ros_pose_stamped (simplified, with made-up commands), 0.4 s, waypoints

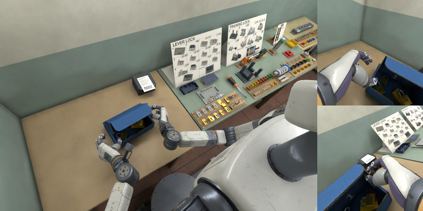R 512 -13 130, 84 31 -45, 40 -91 12, 0, tips 18 40 124, 24 55 126, 5 52 124, -10 43 56, -22 42 51. L 480 228 145, 60 -50 -62, -70 -70 -11, 54, tips 15 -13 124, 24 -82 125, 7 -81 125, -10 -41 63, -22 -39 57. Base. Camera 170 309 934, 35 -40 -84, -61 -78 12
right_pose: {position: {x: 0.5117, y: -0.0127, z: 0.1304}, orientation: {x: -0.826, y: -0.207, z: -0.521, w: 0.059}}
right_gripper: {position: 0.0000}
right_thumb: {thumb_x: 0.0175, thumb_y: 0.0400, thumb_z: 0.1240}
right_index: {index_x: 0.0240, index_y: 0.0554, index_z: 0.1257}
right_middle: {middle_x: 0.0054, middle_y: 0.0522, middle_z: 0.1240}
right_ring: {ring_x: -0.0097, ring_y: 0.0427, ring_z: 0.0558}
right_little: {little_x: -0.0219, little_y: 0.0417, little_z: 0.0511}
left_pose: {position: {x: 0.4804, y: 0.2281, z: 0.1453}, orientation: {x: 0.821, y: -0.366, z: 0.420, w: 0.119}}
left_gripper: {position: 0.0536}
left_thumb: {thumb_x: 0.0151, thumb_y: -0.0129, thumb_z: 0.1244}
left_index: {index_x: 0.0237, index_y: -0.0820, index_z: 0.1253}
left_middle: {middle_x: 0.0069, middle_y: -0.0809, middle_z: 0.1252}
left_ring: {ring_x: -0.0102, ring_y: -0.0415, ring_z: 0.0628}
left_little: {little_x: -0.0217, little_y: -0.0391, little_z: 0.0567}
base: {forward: 0.0000, left: 0.0000, turn_left: 0.000}

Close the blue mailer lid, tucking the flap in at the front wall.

right_pose: {position: {x: 0.5118, y: -0.0102, z: 0.1273}, orientation: {x: -0.826, y: -0.213, z: -0.518, w: 0.060}}
right_thumb: {thumb_x: 0.0144, thumb_y: 0.0588, thumb_z: 0.1160}
right_index: {index_x: 0.0207, index_y: 0.0415, index_z: 0.1199}
right_middle: {middle_x: 0.0052, middle_y: 0.0454, middle_z: 0.1203}
right_ring: {ring_x: -0.0102, ring_y: 0.0423, ring_z: 0.0558}
right_little: {little_x: -0.0214, little_y: 0.0411, little_z: 0.0511}
left_pose: {position: {x: 0.4782, y: 0.2581, z: 0.1682}, orientation: {x: 0.850, y: -0.436, z: 0.273, w: 0.112}}
left_gripper: {position: 0.0534}
left_thumb: {thumb_x: 0.0157, thumb_y: -0.0126, thumb_z: 0.1241}
left_index: {index_x: 0.0236, index_y: -0.0812, index_z: 0.1252}
left_middle: {middle_x: 0.0068, middle_y: -0.0812, middle_z: 0.1252}
left_ring: {ring_x: -0.0102, ring_y: -0.0414, ring_z: 0.0652}
left_little: {little_x: -0.0212, little_y: -0.0391, little_z: 0.0586}
base: {forward: -0.0001, left: 0.0001, turn_left: 0.000}
